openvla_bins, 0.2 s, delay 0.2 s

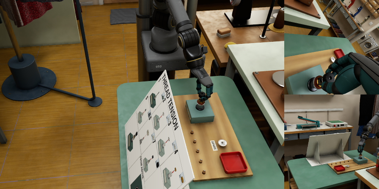R 227 0 1071, -1 74 68, 50 59 -64, 17, tips 13 24 104, 20 53 105, 5 54 105. Base. Camera 840, -2 -74 -67

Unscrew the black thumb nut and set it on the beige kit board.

127 128 128 127 114 115 7 128 128 128 128 128 128 128 128 128 128 128 128
